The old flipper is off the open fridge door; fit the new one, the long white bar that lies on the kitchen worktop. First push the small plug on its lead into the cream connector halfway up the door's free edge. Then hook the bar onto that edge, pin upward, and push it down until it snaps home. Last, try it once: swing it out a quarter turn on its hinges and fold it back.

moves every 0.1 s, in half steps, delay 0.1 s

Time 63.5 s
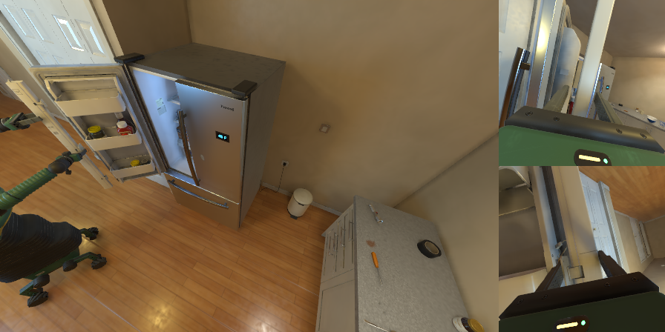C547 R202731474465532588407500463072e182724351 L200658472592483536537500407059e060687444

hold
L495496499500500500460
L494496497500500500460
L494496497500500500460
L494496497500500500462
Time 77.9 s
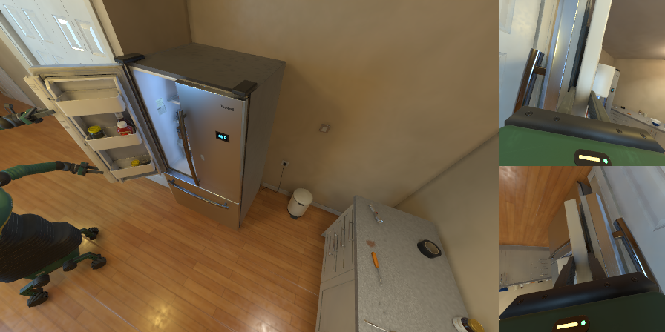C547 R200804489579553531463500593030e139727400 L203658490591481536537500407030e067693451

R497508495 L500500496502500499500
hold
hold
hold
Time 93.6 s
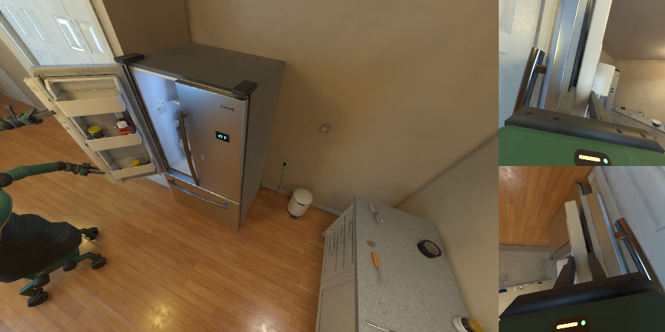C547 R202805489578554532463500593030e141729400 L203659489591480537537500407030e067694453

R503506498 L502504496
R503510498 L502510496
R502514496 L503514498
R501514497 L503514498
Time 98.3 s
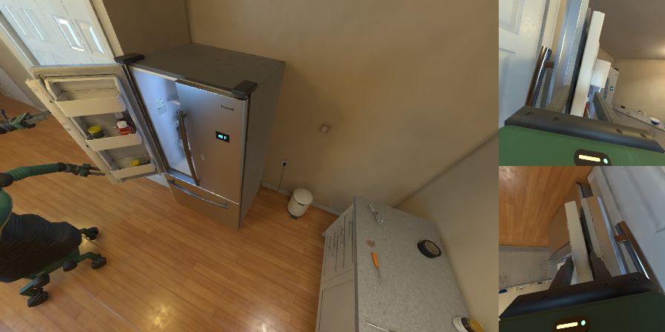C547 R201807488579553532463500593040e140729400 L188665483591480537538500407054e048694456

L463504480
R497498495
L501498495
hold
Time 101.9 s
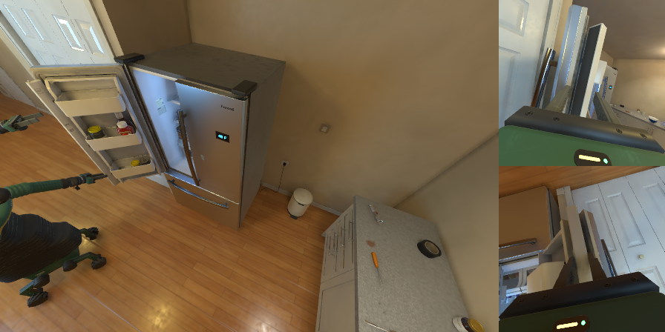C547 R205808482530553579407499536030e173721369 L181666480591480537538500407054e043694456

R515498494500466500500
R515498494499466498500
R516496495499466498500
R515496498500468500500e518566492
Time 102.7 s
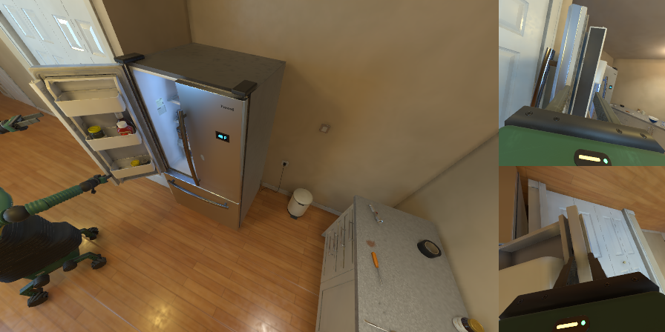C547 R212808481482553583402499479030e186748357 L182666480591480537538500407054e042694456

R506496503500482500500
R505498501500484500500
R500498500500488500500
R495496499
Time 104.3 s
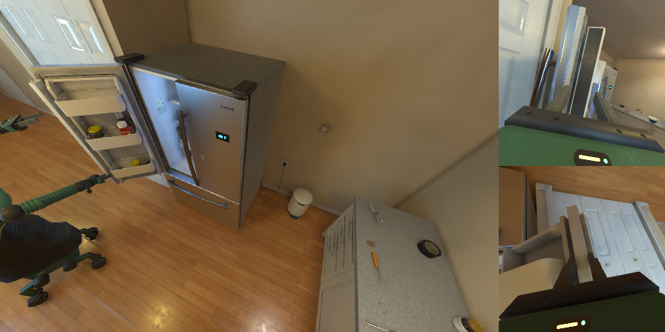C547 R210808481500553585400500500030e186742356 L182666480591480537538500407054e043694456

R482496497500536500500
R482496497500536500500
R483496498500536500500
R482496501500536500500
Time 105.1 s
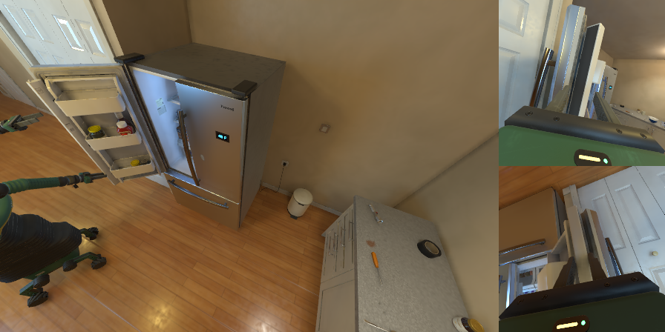C547 R203808483548554569418500557029e163718378 L181666480591480537538500407054e043694456

R491496508502536499500
R493496508502536499500
R496496509502536499500
R499496510502536499500
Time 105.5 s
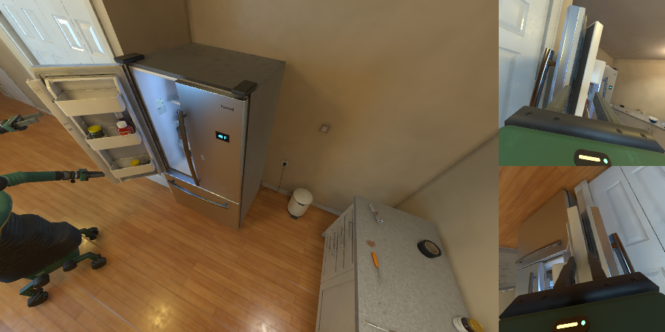C547 R200808485566554552438500578029e153720389 L181666480591480537538500407054e043694456

R502496511501536497500
R503496510501536497500
R505496509502532496500
R509496504503518498500
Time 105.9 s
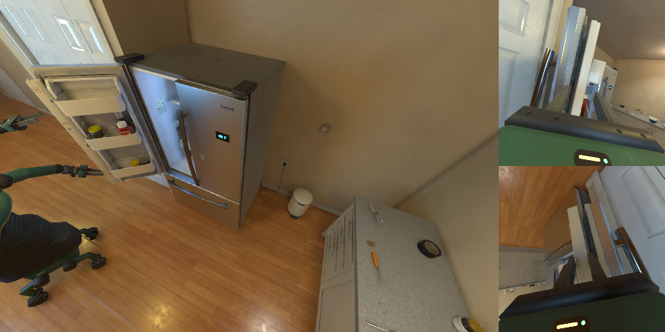C547 R198808488578554532461500592029e145730399 L181666480591480537538500407054e043694456

R511496498502504499500
hold
hold
R512496497502500499530
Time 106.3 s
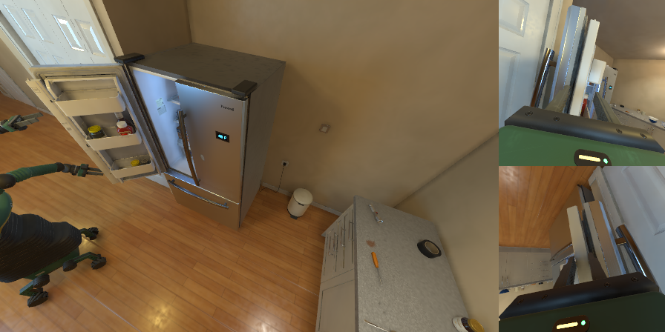C547 R198808488578554531463500593029e144731399 L181666480591480537538500407054e043694456

hold
hold
hold
R499494494
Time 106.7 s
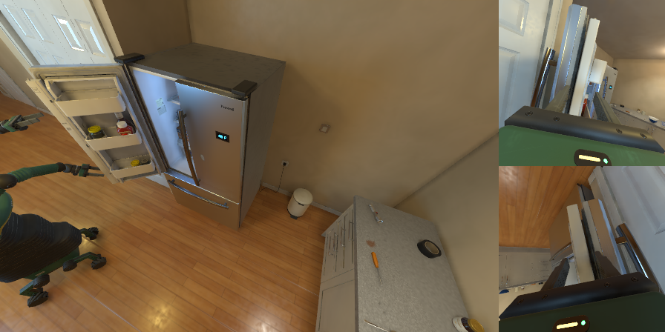C547 R200808488579553531463500593059e145731399 L182666481591480537538500407054e043694456

hold
hold
hold
hold
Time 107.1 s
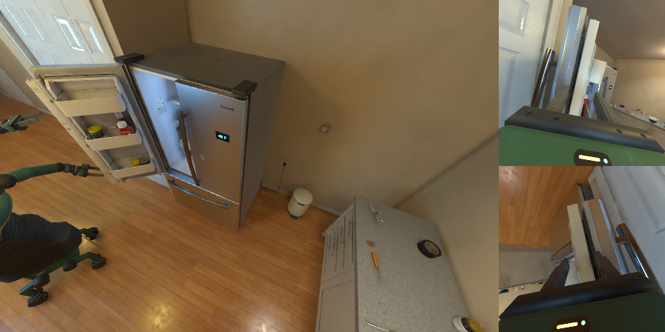C547 R199808488579553531463500593059e145731399 L181666480591480537538500407054e043694456

hold
R494492494
R469476486
R441458474
R428446468
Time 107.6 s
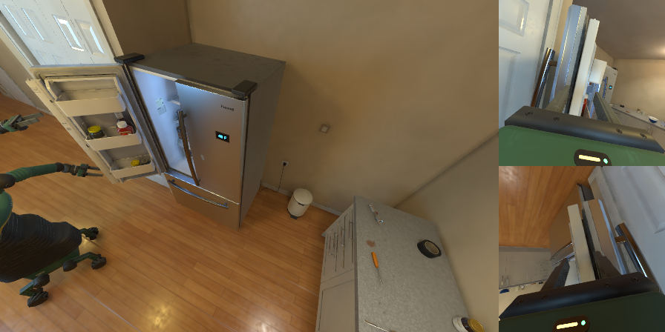C547 R195805486579553532463499593059e143725398 L182666481591480537538500407054e043694456

R425446467
R425448467
R432450470
R457468478
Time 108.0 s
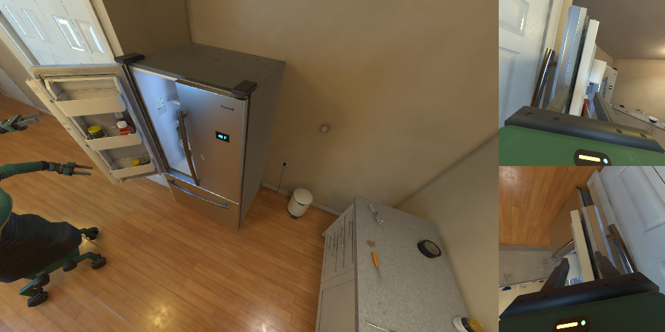C547 R179794480579553532463499593059e137713393 L181666480591480537538500407054e043694456

hold
hold
hold
hold
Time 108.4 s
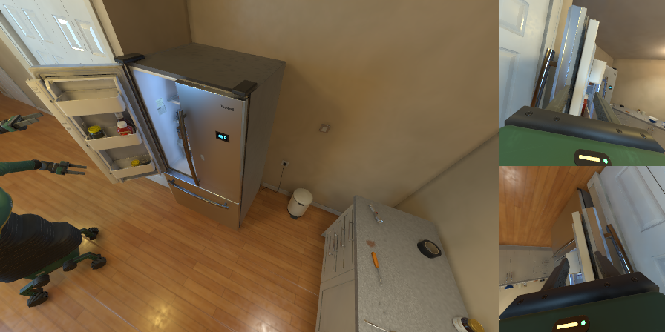C547 R176792478579553532463499593059e137712393 L181666480591480537538500407054e043694456

hold
hold
hold
hold
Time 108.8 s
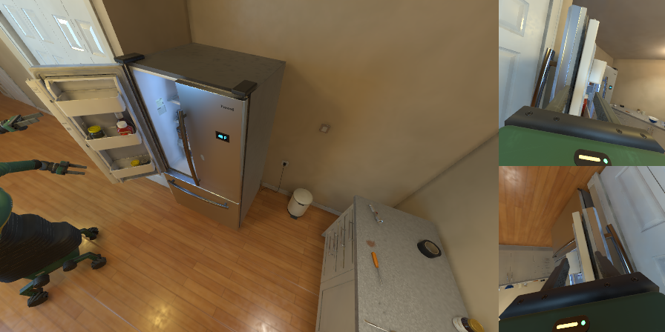C547 R176792478579553531463500593059e137712393 L181666480591480537538500407054e043694456

hold
hold
hold
hold
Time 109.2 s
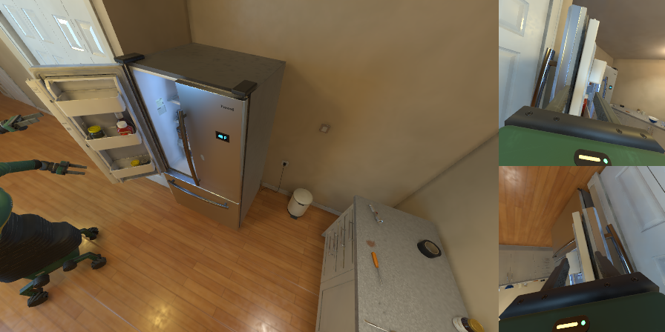C547 R176792478579553531463500593059e137712393 L181666480591480537538500407054e043694456

hold
hold
hold
hold
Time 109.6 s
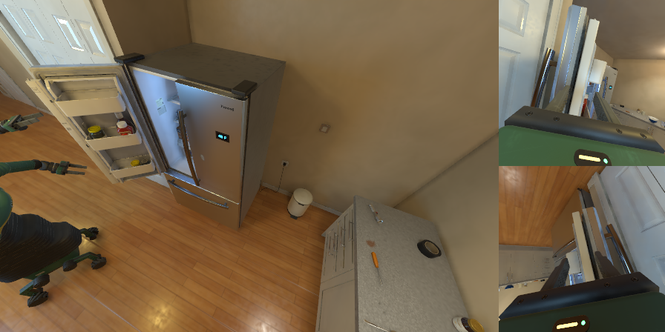C547 R176792478579553531463500593059e137712393 L181666480591480537538500407054e043694456

done
